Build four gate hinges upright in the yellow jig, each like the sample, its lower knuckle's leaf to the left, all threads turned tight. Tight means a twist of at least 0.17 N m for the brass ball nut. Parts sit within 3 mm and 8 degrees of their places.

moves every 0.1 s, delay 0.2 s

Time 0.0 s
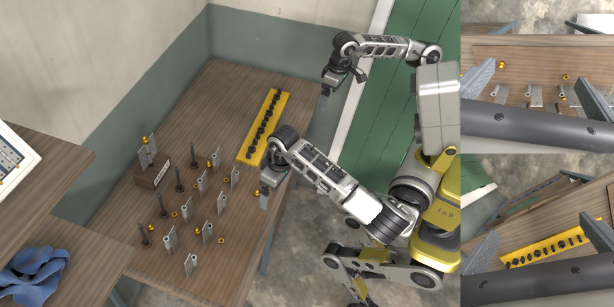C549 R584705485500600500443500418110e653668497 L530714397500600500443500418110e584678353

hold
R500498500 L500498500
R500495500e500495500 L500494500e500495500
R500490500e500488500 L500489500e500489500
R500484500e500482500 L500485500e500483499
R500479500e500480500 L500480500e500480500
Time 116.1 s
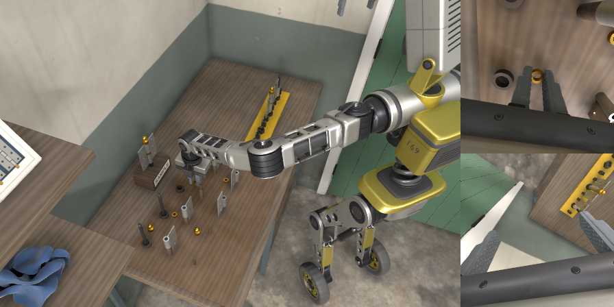C549 R603653539500600500408500460110e668616512 L469759440500600500592500461015e521679399

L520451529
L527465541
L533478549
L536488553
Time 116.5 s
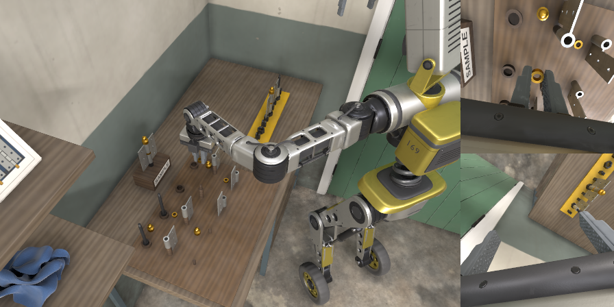C549 R604653538500600500408500460110e668616512 L475737449500600500592500461015e524678395

L536492553
L536494553
L537493553
L537493553
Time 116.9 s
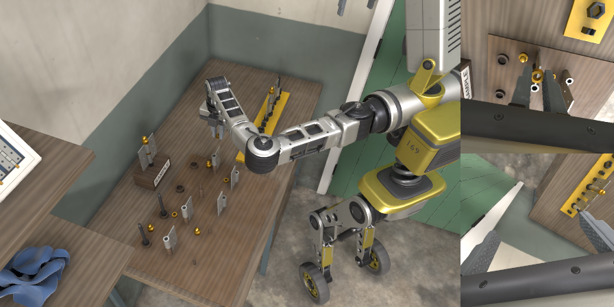C549 R603653539500600500408500460110e668616512 L490731471500600500592500461015e519679403

Re500499500 L536493553e489501543
L536494553501499500500e491499547
L536493553e494499550
L536494552e498501554
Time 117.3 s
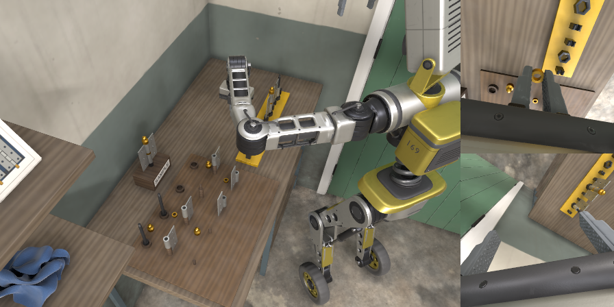C549 R603653539500600500408500460110e668616512 L506728494500600500592500461015e514680420

L536493553e501499554
L536493553e506498556
L536493553e512496556
L536493552
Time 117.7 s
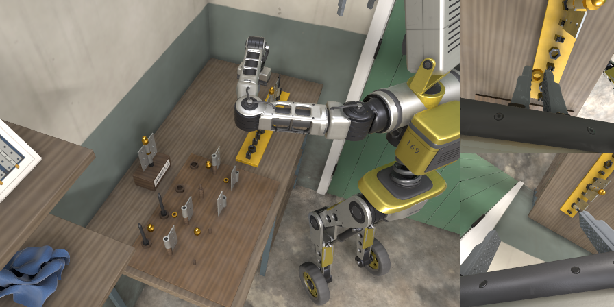C549 R603653539500600500408500460110e668616512 L522725517500600500593500462015e513680443

L536493552
L536493553
L535495552
L531506545
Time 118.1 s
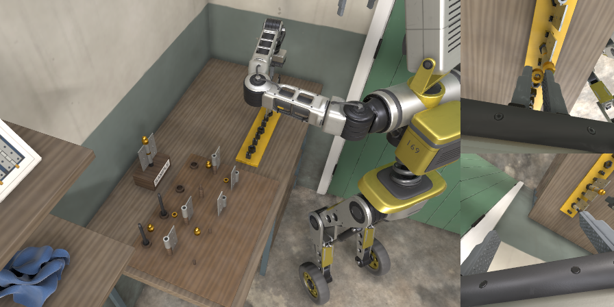C549 R603653538500600500408500460110e668616512 L538722540500600500593500462015e520678468

L524518535
L513523521
L504520508
L500512501
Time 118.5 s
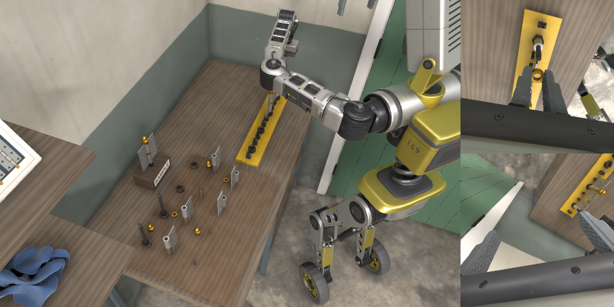C549 R604653539500600500408500460110e668616512 L551726557500600500593500462015e533679487

hold
hold
hold
L499507500
L498514500
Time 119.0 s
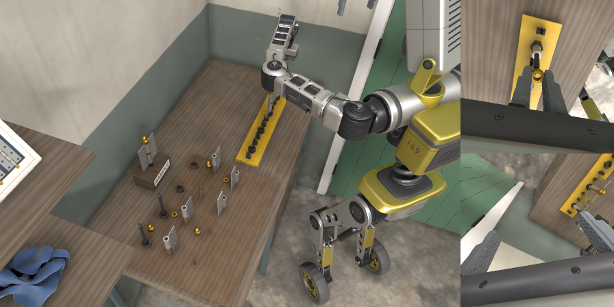C549 R603653538500600500408500460110e668616512 L551731558500600500593500462015e535681488

L499518500
L500519500
L500526500
L500532500
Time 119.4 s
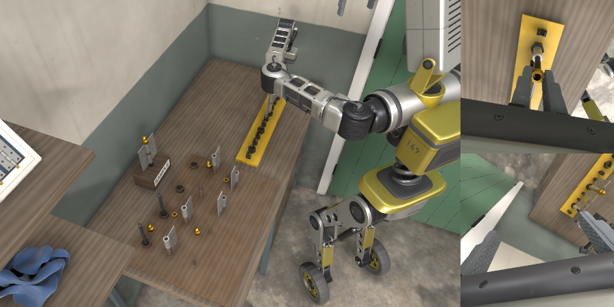C549 R603653539500600500408500460110e668616512 L551735558500600500593500462015e534683488

L500529500
L500519501
L500509500
hold
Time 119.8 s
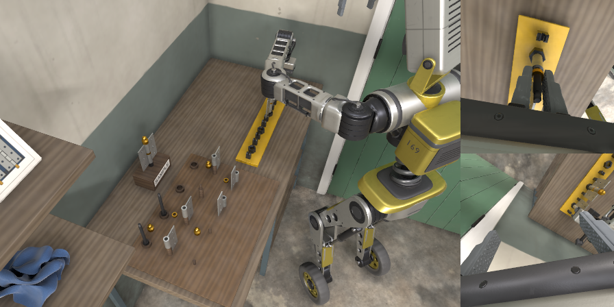C549 R603653539500600500408500460110e668616512 L551747558500600500592500462015e535689488

hold
hold
L500500500500500500500
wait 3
L500500500500500500518
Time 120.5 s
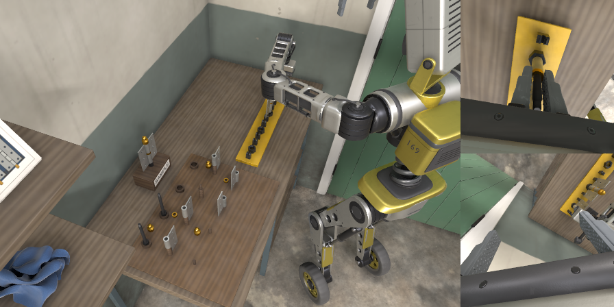C549 R603653538500600500408500460110e668616512 L551749558500600501592500462015e535690488

hold
hold
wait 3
L499491500
L499480499
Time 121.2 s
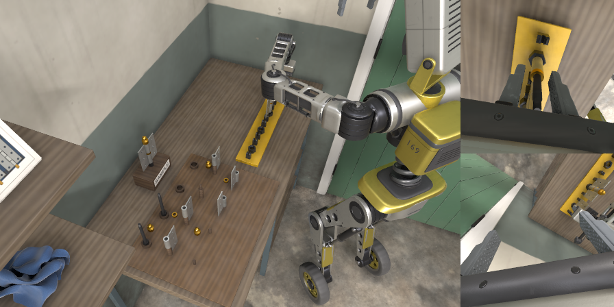C549 R603653539500600500408500460110e668616512 L551749558500600501592500462033e535690488

L498463497
L495451492499500500510
L487450480
L479458467
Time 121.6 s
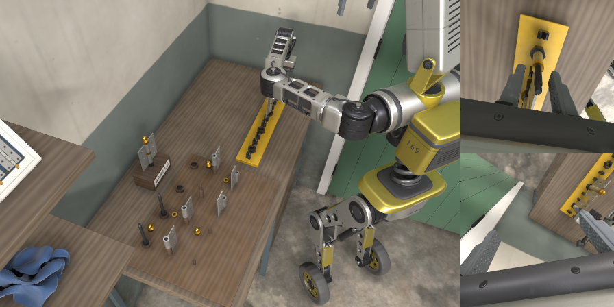C549 R603653539500600500408500460110e668616512 L550741558500600501592500462033e534686487

L471475456
L467490449
L466500447
L466504447
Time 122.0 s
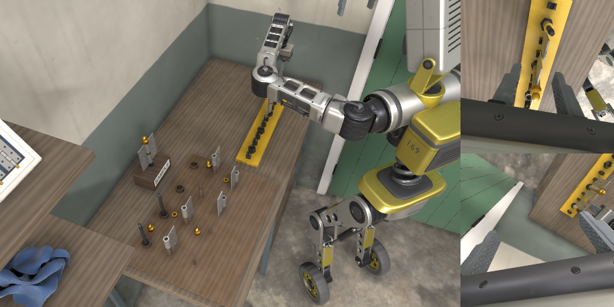C549 R604653538500600500408500460110e668616512 L542723545500600500592501462043e524679476

L466506446
L466506446
L466505447
L466505447
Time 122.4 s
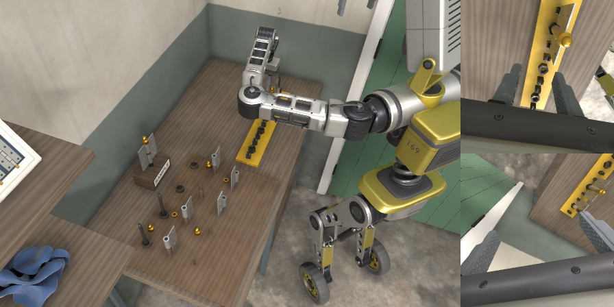C549 R603653539500600500408500460110e668616512 L527724522500600501592500462043e514680452

L466505447
L466505447
L466504447
L466504447
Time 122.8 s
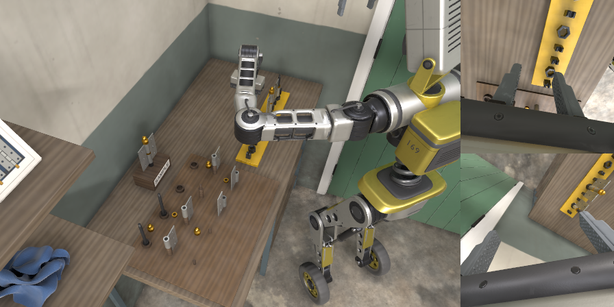C549 R603653539500600500408500460110e668616512 L512726499500600500592500462043e513680427

L466505448
L467507449
L472517457500501500500
L479526468
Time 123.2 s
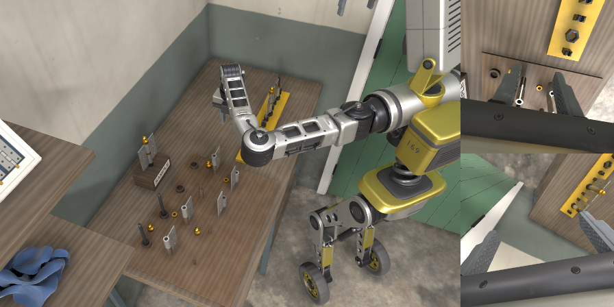C549 R603653538500600500408500460110e668616512 L497728476500600500592500462043e518679407

L488525482e504501491
L495519493e501502497
L499510499e500501500
Le499501500
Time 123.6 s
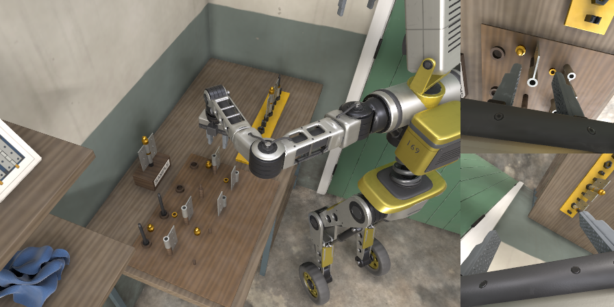C549 R603653538500600500408500460110e668616512 L488737462501600500592500461043e522678398

L500501500
hold
L500503500
L500515500
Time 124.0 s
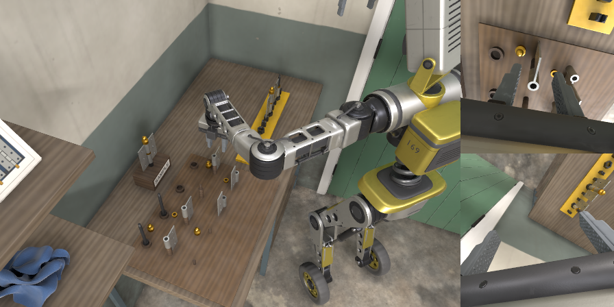C549 R603653538500600500408500460110e668616512 L488740462500600500592500461043e522678398

L500529500
L500533500
L500527501
L500515500500499501500
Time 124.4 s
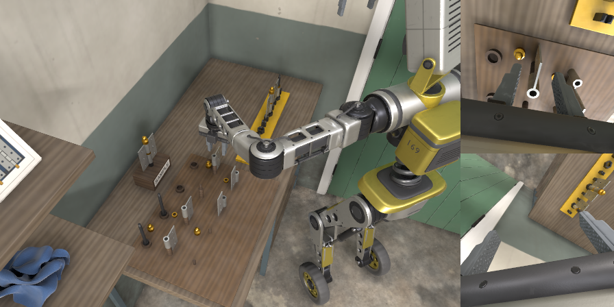C549 R604653538500600500408500460110e668616512 L488746462500600500592500461043e521679399

hold
L500500500500500500500
L500500500500500500460
L500500500500500500460
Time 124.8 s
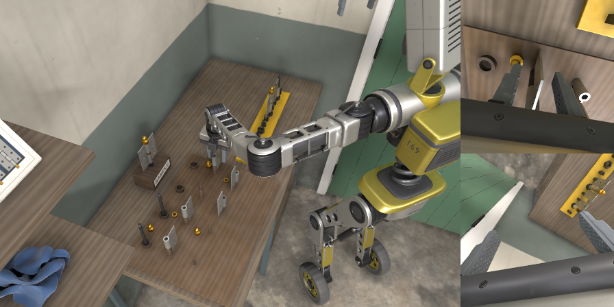C549 R603653539500600500408500460110e668616512 L488754462500600500592500462043e521679400

L500500500500500500460
hold
L500500500500500500468
hold
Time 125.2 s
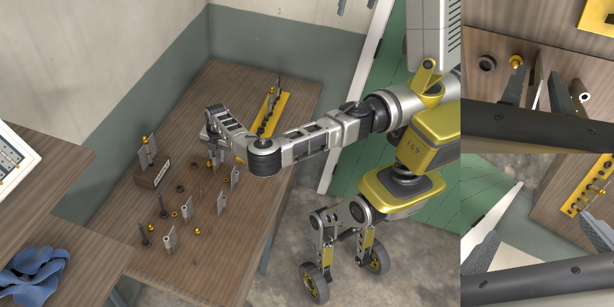C549 R603653539500600500408500460110e668616512 L488754462500600500592500462016e521679401

hold
hold
L500484500
L500467500
L500451501
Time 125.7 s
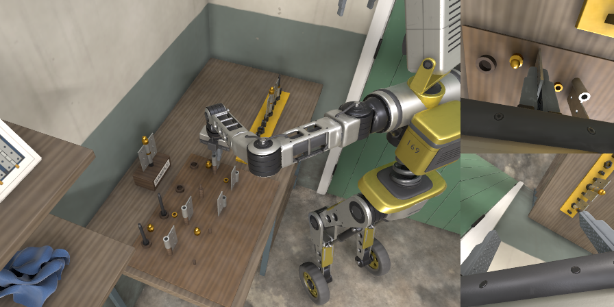C549 R603653539500600500408500460110e668616512 L488753462500600500592500462002e521679401

L501443502
L506441509
L512447519
L522463534
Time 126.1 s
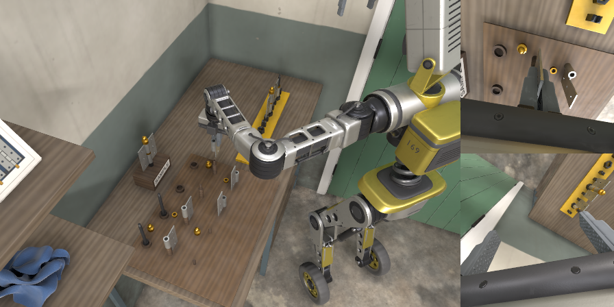C549 R603653538500600500408500460110e668616512 L488731462499600500593501462002e522678398

L529480546
L532489552
L533492553
Re499500500 L534493553e489498547
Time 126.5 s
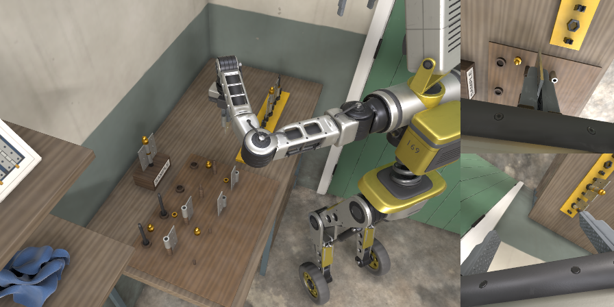C549 R603653539500600500408500460110e668616512 L498718478499600500592500462002e517678408

L534494553
L533493553
L533494552
L533493553
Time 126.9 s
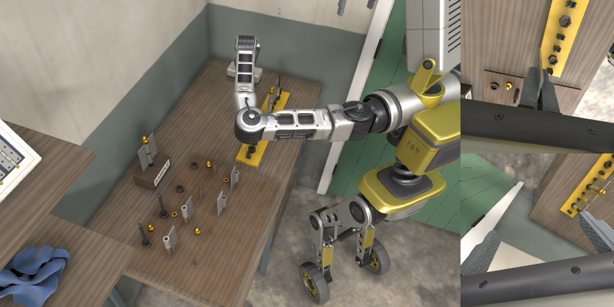C549 R603653539500600500408500460110e668616512 L513714501500600500592500462002e513678429

L534493553
L534493552
L534493552e519487553
L533493553e524482551
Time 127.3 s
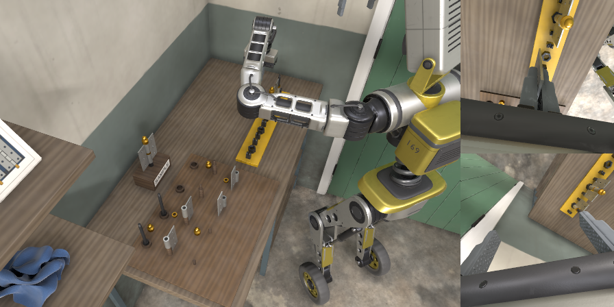C549 R603653539500600500408500460110e668616512 L528712524500600499592500462002e515677453

L533492553501500500500e529485550
L533493552
L532496551
L528507544
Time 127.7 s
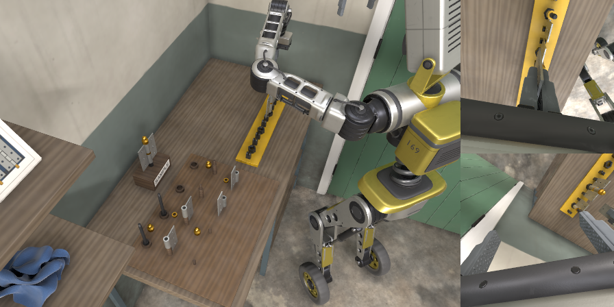C549 R603653539500600500408500460110e668616512 L542709547500600499593500462002e525671476

L521519535
L511523520
L503519508
L499511501
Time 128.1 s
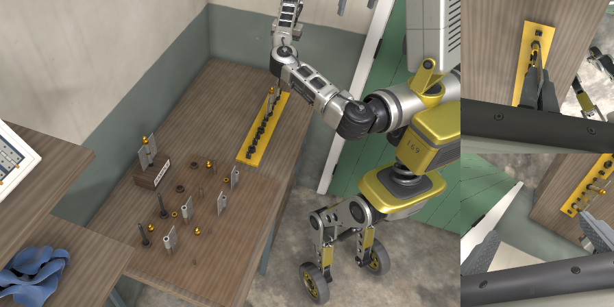C549 R604653539500600500408500460110e668616512 L554713564500600500593500462002e541671493

hold
hold
hold
L499511499
L498523499500499500500
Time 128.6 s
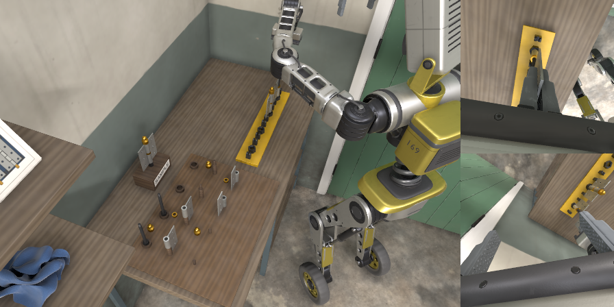C549 R603653539500600500408500460110e668616512 L554717565500600500592500462002e542673494

L499532500
L500534500
L500529500
L500521500
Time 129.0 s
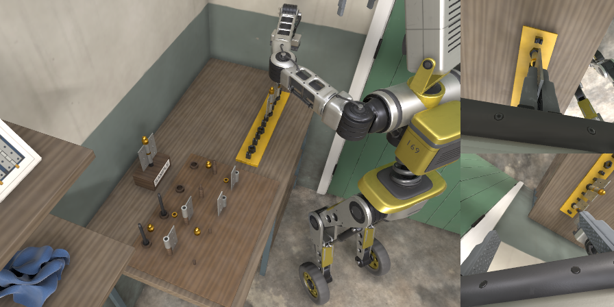C549 R603653539500600500408500460110e668616512 L553726565500600500593500463002e541677494

L500517500
L500519500
L500521500
L500523500
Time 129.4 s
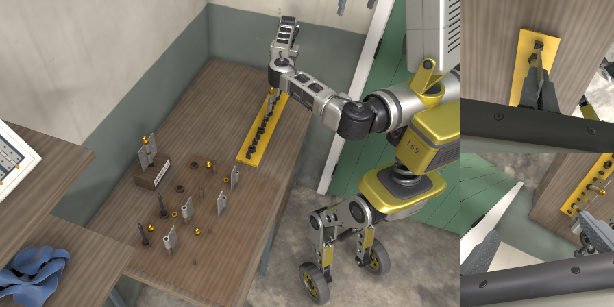C549 R603653539500600500408500460110e668616512 L553736565500600500593500463002e541683493

L500520500
L500515500
L500507500
hold
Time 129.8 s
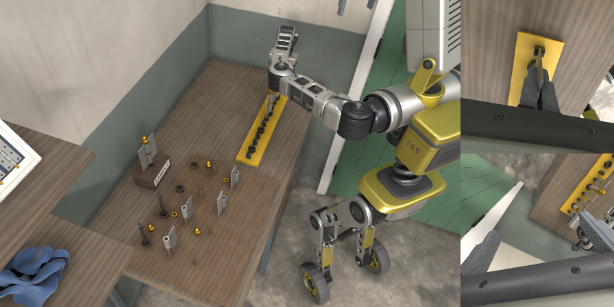C549 R603653539500600500408500460110e668616512 L553746565500600500593500463002e541687493

hold
hold
L500500500
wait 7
L500500500500500500516
hold
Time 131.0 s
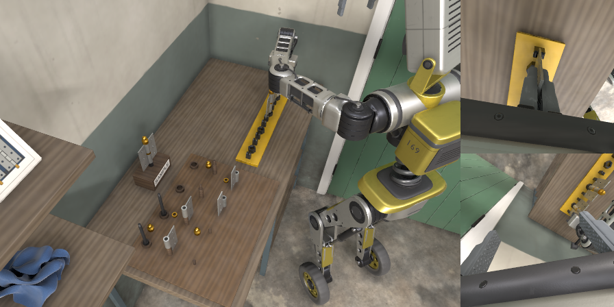C549 R603653539500600500408500460110e668616512 L553747565500600500593500463002e541688493

hold
hold
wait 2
L500491500
L500481500
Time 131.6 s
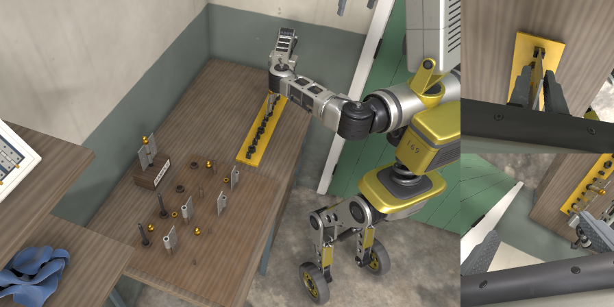C549 R603653539500600500408500460110e668616512 L553747565500600500593500463018e541688493

L500469500
L499459498500500500521
L494450492
L487448483500499500500
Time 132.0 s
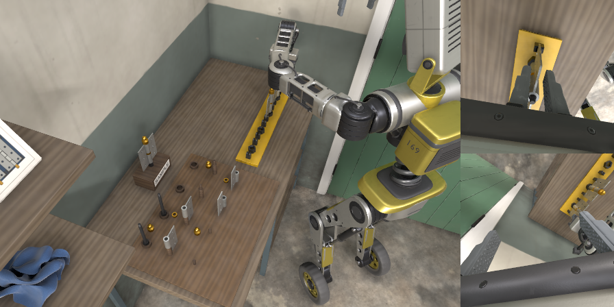C549 R603653539500600500408500460110e668616512 L553738564500600500593500463024e541684493

L476464467500497500500
L466486454499496500500
L461503447499496499500
L461511446499497499500
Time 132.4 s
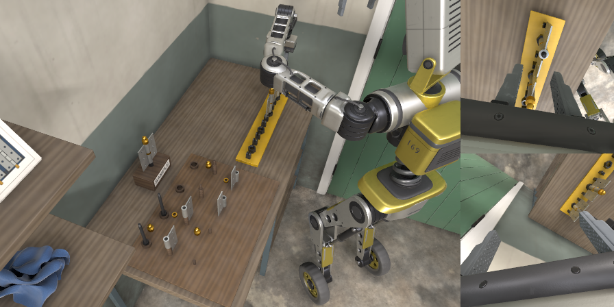C549 R604653539500600500408500460110e668616512 L546720554499600501594501465039e533676486

L461514446499497500500
L461514446500496500500
L461514446500496500500
L461514446499496500500
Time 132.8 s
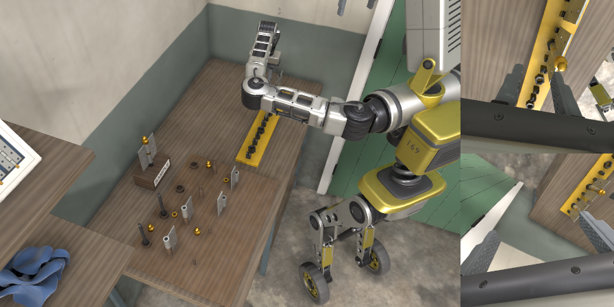C549 R603653539500600500408500460110e668616512 L529724531500600501595501470039e518678464

L461513447499496500500
L462513447499496500500
L462513446499497500500
L461513447500497500500
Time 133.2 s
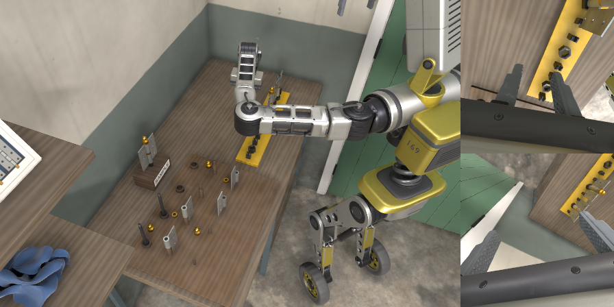C549 R603653539500600500408500460110e668616512 L512729508500600501597501476039e512681439

L461513447500496500500
L461513447500496500500
L462516448500496500500
L464521450499496500500
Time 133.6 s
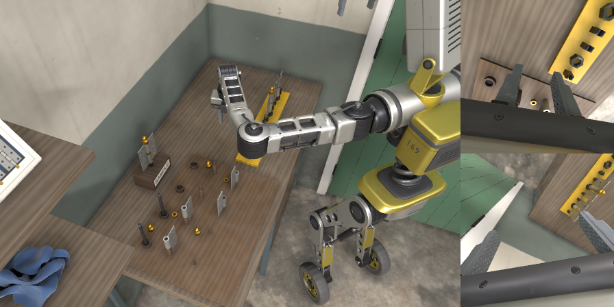C549 R603653538500600500408500460110e668616512 L495735485500600501598500481039e514681418

L471531460
L480539473500498500500
L490535486
L496525495
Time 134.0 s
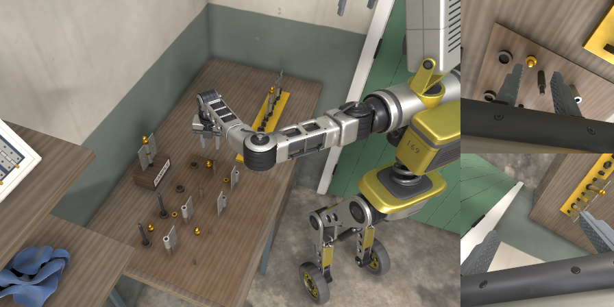C549 R603653538500600500408500460110e668616512 L481746466500600500599500486039e518679406

L499512499
L500503500
hold
hold
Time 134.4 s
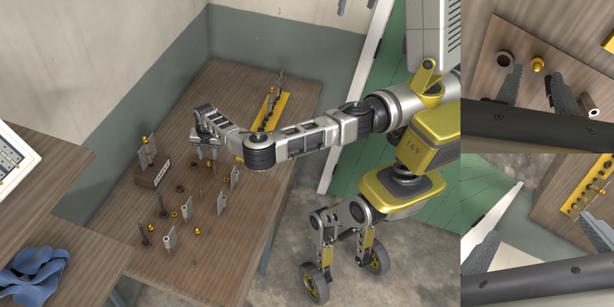C549 R603653539500600500408500460110e668616512 L479755464500600500599500486039e518680406

L500513500
L500525500
L501527499
L500521500
L500512500
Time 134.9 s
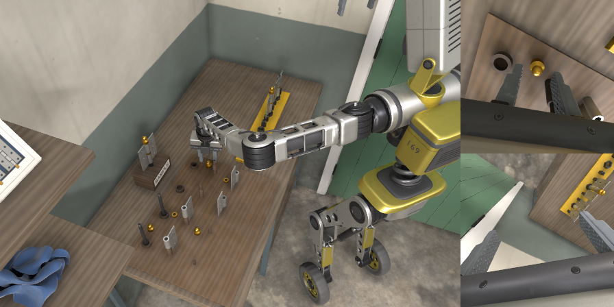C549 R604653538500600500408500460110e668616512 L479761463500600500599500487039e517681408

L500504500
hold
L500500500500500500460
hold
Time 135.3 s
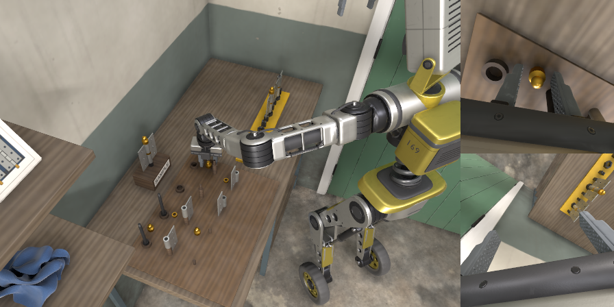C549 R603653539500600500408500460110e668616512 L479766463500600500599500487039e517682409

hold
hold
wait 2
L500493500
L501484501
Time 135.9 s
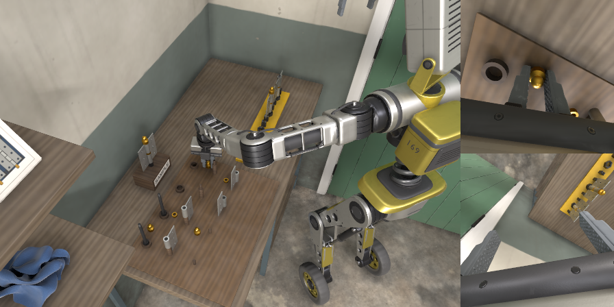C549 R603653538500600500408500460110e668616512 L479766463500600500599500487020e517682409

L504468505500496500500
L509456512500490500500
L519459526500479500500
L528469537499470500500
